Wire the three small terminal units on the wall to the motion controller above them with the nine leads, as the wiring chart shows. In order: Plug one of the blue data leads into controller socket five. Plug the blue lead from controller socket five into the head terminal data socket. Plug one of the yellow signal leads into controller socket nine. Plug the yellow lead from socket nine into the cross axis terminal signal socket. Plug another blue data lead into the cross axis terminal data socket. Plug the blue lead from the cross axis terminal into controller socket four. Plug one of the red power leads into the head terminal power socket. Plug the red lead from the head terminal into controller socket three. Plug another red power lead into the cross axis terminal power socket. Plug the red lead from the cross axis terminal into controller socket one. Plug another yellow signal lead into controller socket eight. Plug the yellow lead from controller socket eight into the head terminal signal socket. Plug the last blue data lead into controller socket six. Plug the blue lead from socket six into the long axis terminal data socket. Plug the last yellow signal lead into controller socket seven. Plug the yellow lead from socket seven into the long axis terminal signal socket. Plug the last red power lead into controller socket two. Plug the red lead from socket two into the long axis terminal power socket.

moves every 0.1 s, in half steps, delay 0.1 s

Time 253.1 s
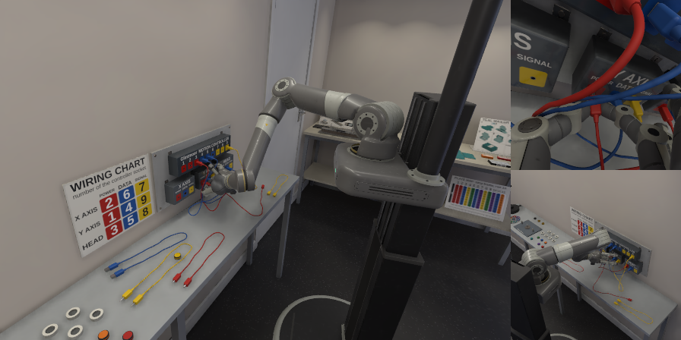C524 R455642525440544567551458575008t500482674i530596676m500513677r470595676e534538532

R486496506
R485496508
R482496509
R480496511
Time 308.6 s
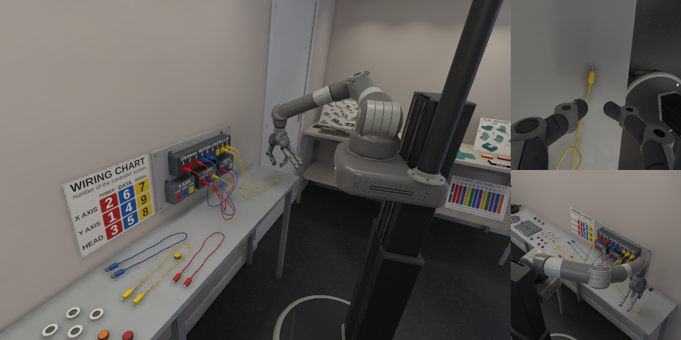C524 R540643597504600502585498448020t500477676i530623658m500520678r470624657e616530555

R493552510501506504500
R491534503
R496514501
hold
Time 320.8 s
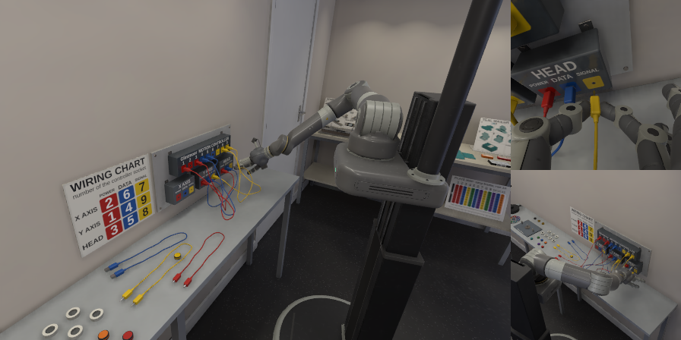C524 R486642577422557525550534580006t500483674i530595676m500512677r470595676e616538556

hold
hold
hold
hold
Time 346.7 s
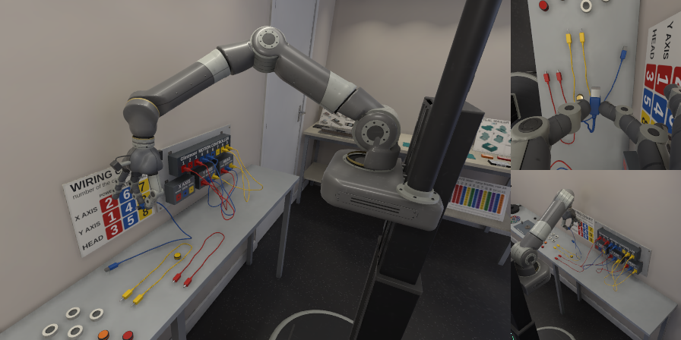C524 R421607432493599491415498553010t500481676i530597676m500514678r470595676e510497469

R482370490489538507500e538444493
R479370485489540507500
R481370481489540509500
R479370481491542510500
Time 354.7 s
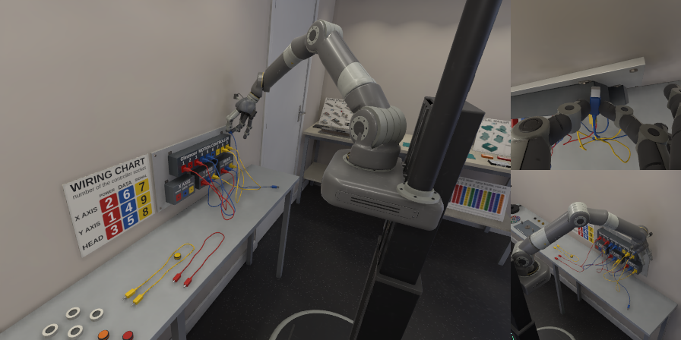C524 R475593583447585498556538573010t500481676i530597676m500514678r470595676e558487511

R496506501m500491497
R494506500t500506498
R494506500
R493508502
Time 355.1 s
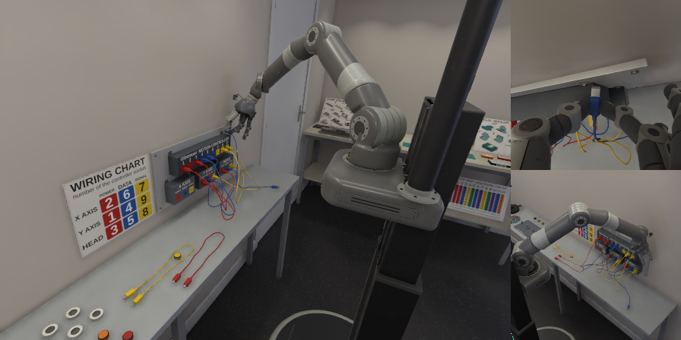C524 R474594583447585498556538573010t500481676i530597676m500514678r470595676e558488511

R494508500503502505500
R497510497509506511500
R501508496516510522500
R500510494520514529500
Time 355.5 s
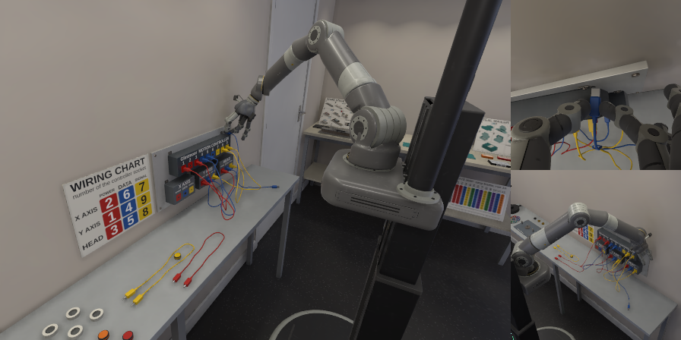C524 R473594583441581504556537574010t500481676i530597676m500514678r470595676e560487512

R500510494517514526500
R502512494515510519500
R500512494514508517500
R500514494511510518500
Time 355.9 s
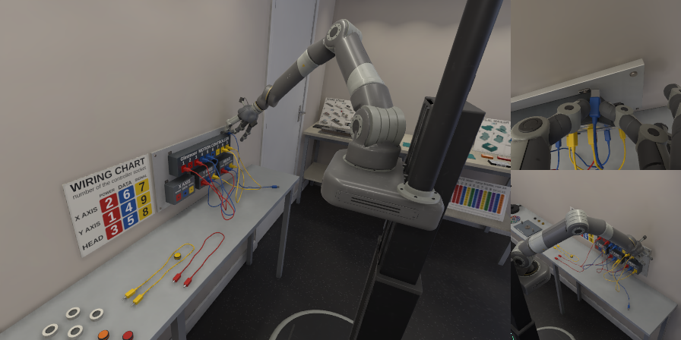C524 R473595583429568520556537574010t500480676i530597676m500514678r470595676e576487516

R500518494509508518500
R501514496510508516500
R499512497510508516500
R499512497510506516500
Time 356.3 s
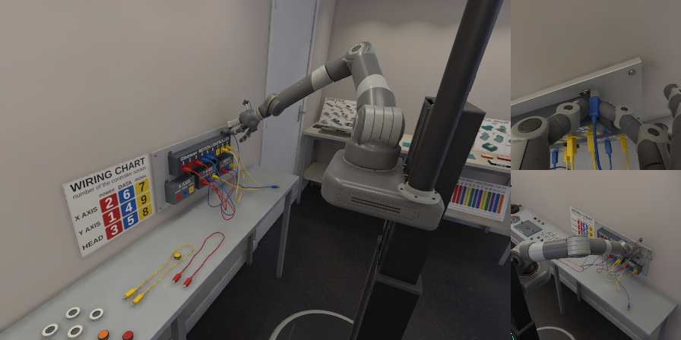C524 R473596582424557530557537573011t500479676i530597676m500514678r470595676e600502526

R498510499512508516500e579634522
R498510499513508519500
R498512499513508519500
R498512499512510521500
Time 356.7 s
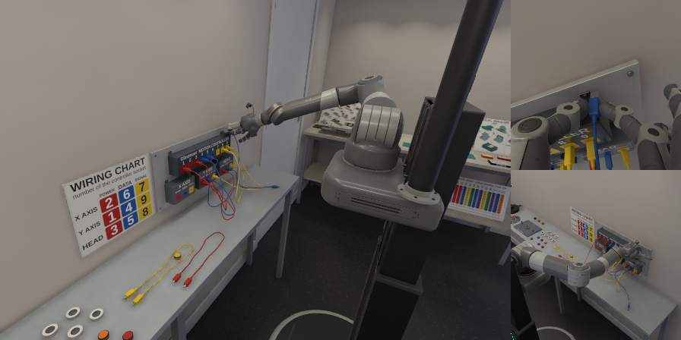C524 R473596582420546538556537574012t500479676i530597676m500514678r470595676e617530531

R498510499511510518500e528624490
R497508501507506511500e513568492
Re503528497
hold
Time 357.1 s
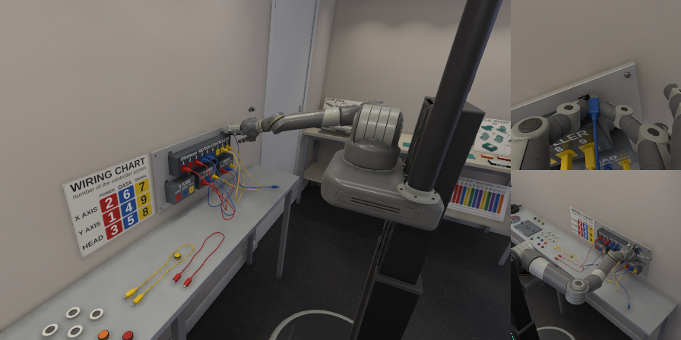C524 R473597582418534546557537574011t500480676i530597676m500514678r470595676e624553529

hold
hold
hold
hold
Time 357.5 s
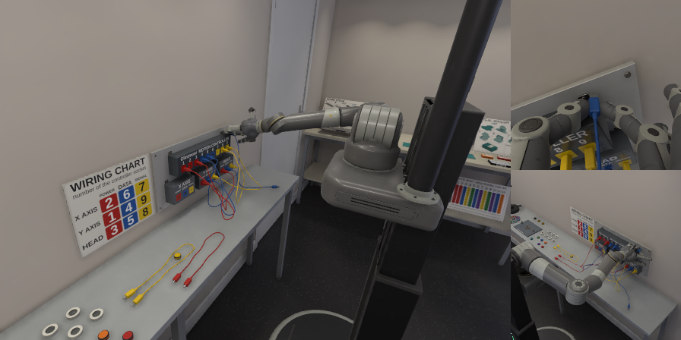C524 R473597582418533546557537574010t500481676i530597676m500514678r470595676e624554529

hold
hold
hold
hold
Rm500490496
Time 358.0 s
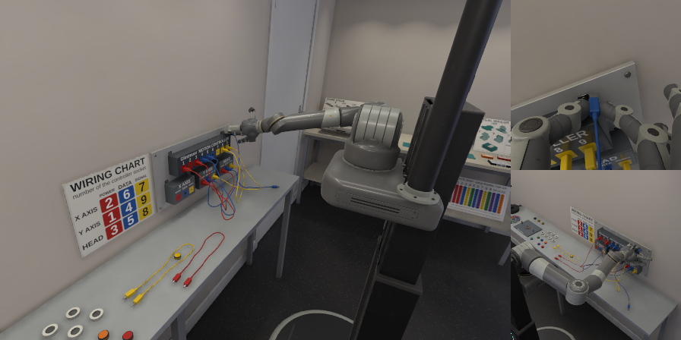C524 R473597582418533546557537574010t500481676i530597676m500514678r470595676e624554529

R503500497t500511496i500502498m500482492r500505498
R511494493t500521491i500504497m500468483r500507497
R523486486t500531484i500503498m500455470r500505498
R537478476501502496500i500499500r500499500
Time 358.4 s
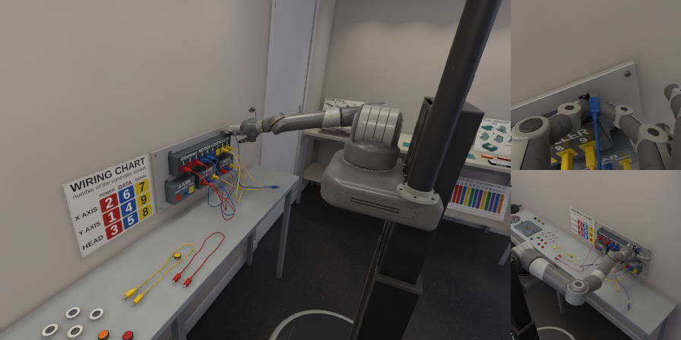C524 R473597582418533546556537574010t500481676i530597675m500514678r470597675e625553529

R541478462500506485500i500497502m500455470r500496501
R536490451498512474500i500496502r500496502
R529500442495514463500
R526504437492518458500
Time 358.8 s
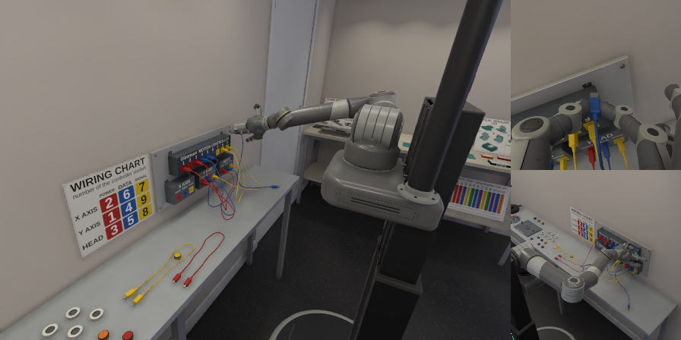C524 R481593575422539549562533571008t500482675i530598675m500513678r470597675e629540527

R527506433492520458500
R524512424494518458500
R513520418501512465500e406412492
R490530417512496481500e430484510
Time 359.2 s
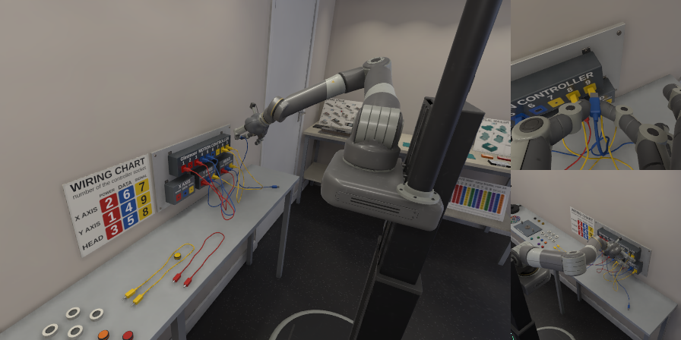C524 R488596558447564556579514560008t500482675i530596676m500513678r470596676e615510526

R473536431523482499500i500499501r500499500e463546526
R467534452525474514500e499584531
R463530465522470524500
R462530474521470527500
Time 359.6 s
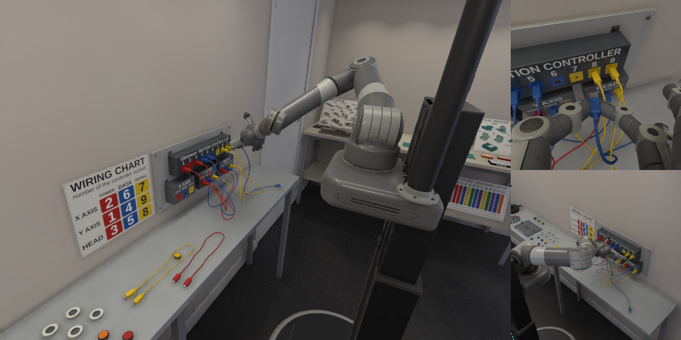C524 R484602544443557559573502569008t500482675i530596676m500513678r470595676e606517530

R461530477519472527500
R456532486512478521500
R454534500508484515500
R460528506503490509500
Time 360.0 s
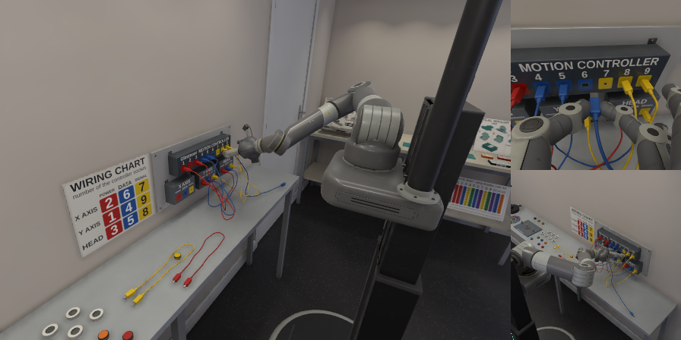C524 R474609539424538552557503582008t500482675i530595677m500513678r470595676e610539533

R476518509501496504500
R489508507
hold
hold
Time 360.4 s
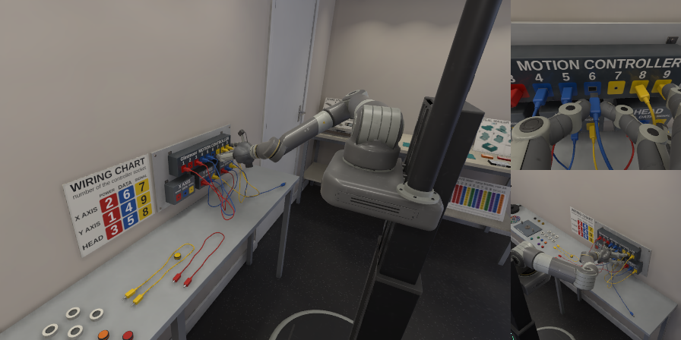C524 R468613541420533550554503584008t500482675i530595677m500513678r470595676e607545534

hold
hold
R497500501
R493500502504500499500
R491500503
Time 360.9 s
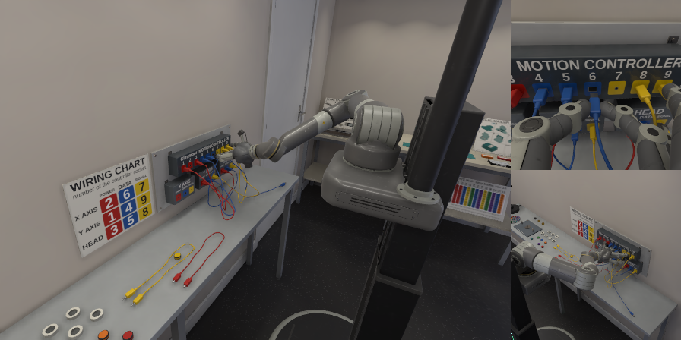C524 R468613541420533550554504584008t500482675i530595677m500513678r470595676e607545534

R490502505504500499500
R490500505
R491500503
R488500505
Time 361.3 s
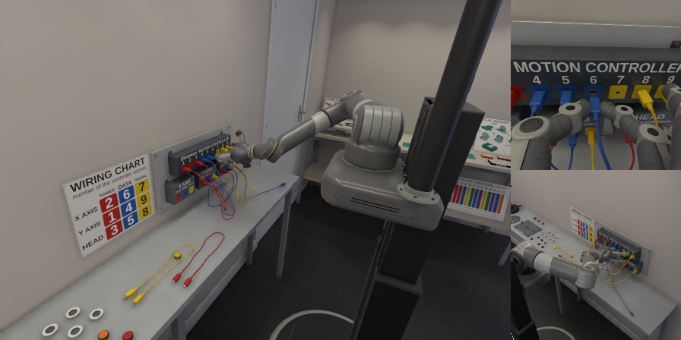C524 R466613542420532551554500584008t500482675i530595677m500513678r470595676e605546535

R488500505
R488500505
R487500507
R483500507
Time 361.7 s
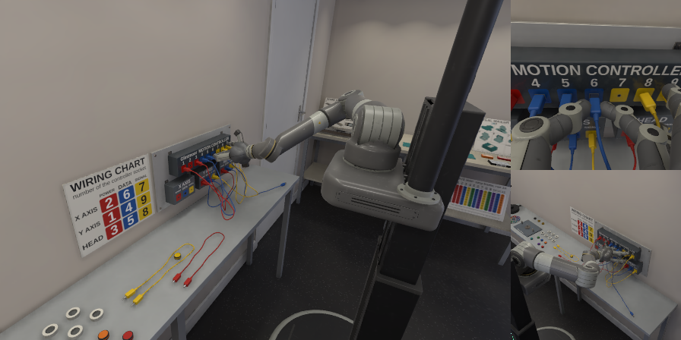C524 R464613543420532550553501585008t500483675i530595677m500514678r470595676e603546535

R481500507
R481500507
R478500510502502501500
R476500511
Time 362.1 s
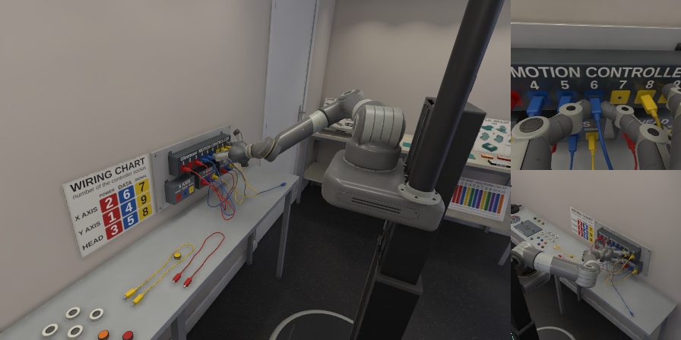C524 R463613543420532550553501585007t500484674i530595677m500514678r470595676e602545535

R474500511
hold
R495504503500500500500
R495502503
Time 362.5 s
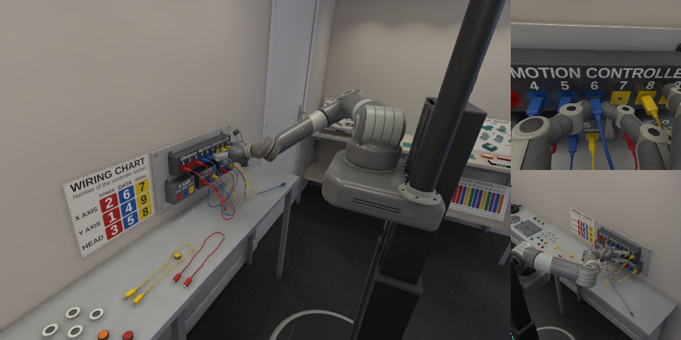C524 R463613543420532550553501585007t500484674i530595677m500515678r470595676e602545535

R493502502500502500500
hold
hold
hold
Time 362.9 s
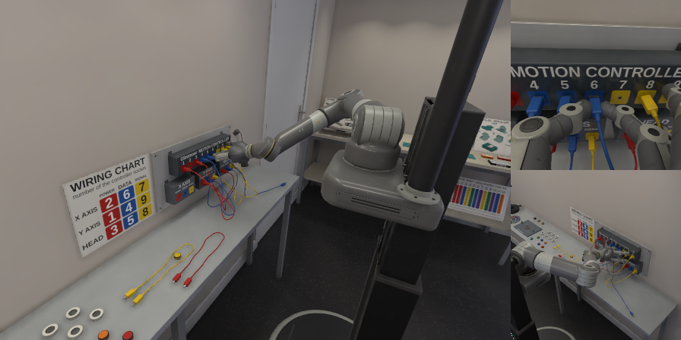C524 R463613543420533550553501585008t500484674i530595677m500515678r470595676e602545535

hold
R486500506502502501500
R480500511502504501500
R473500513
R466500515
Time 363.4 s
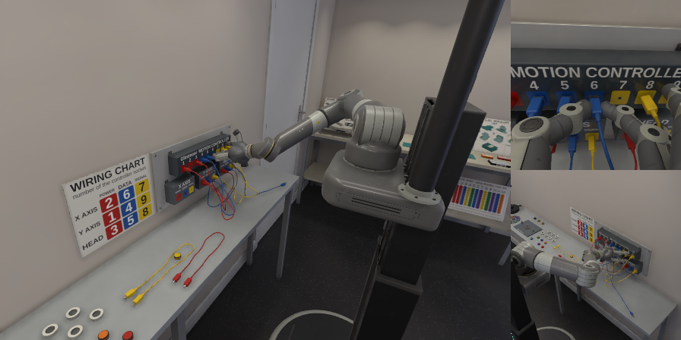C524 R463613543420532550553500585007t500484674i530595677m500515678r470595676e602546535

R461500519502504501500
R457502522
R457502522
hold
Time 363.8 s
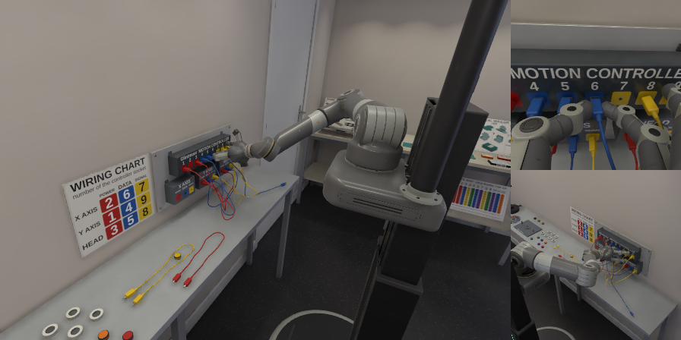C524 R463613543420533550553501585007t500486673i530595677m500516677r470595676e601545535

hold
hold
R469500518
R477500512
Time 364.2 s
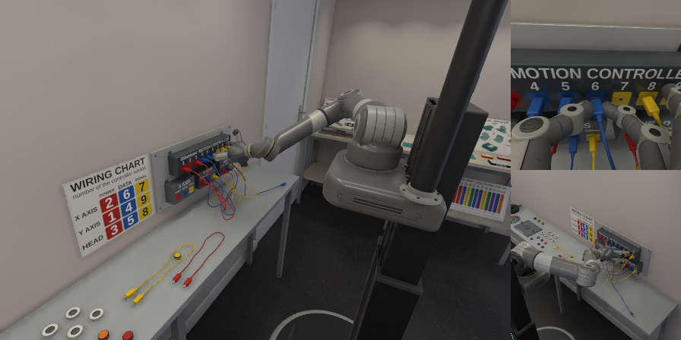C524 R463613543419533549553501585007t500486673i530595677m500516678r470595676e601545535

R486500506
R489500503m500453472
R489500503t500519492i500508496m500464481r500508496
R489500503t500505499i500520488m500485494r500520489
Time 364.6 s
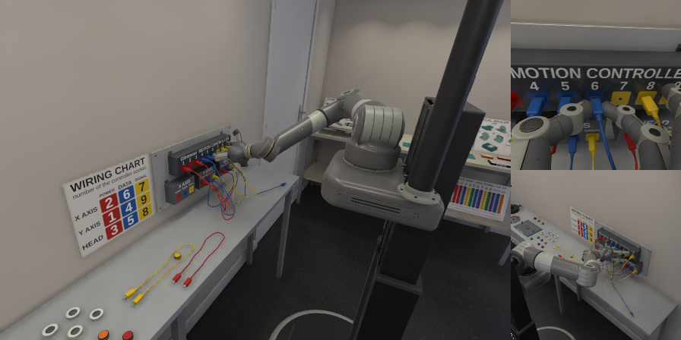C524 R463613543420532551554500584007t500485673i530595677m500516678r470595676e601545535

Rt500494502i500521488m500502499r500522487
Rt500493502i500516489m500504500r500520487
Rt500492503i500514489m500504500r500514489
R491500503501504498500t500491503
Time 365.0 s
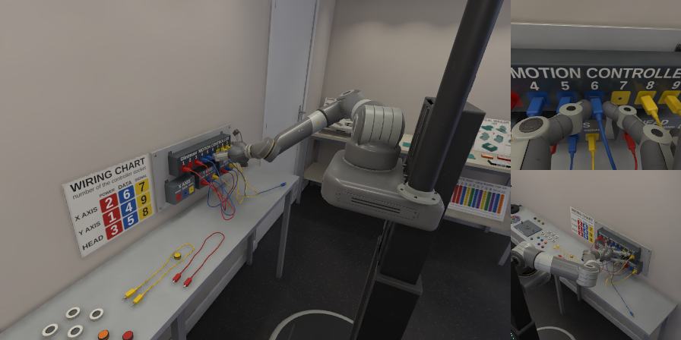C524 R463613543420532551554500584011t500484674i530615665m500519678r470616664e601546535

R493498502496504492500t500490503m500501500r500507494
R494498498490502484500t500490503r500505495
R499498496489500480500t500490503m500499500r500505495
R502498492489500480500t500490503
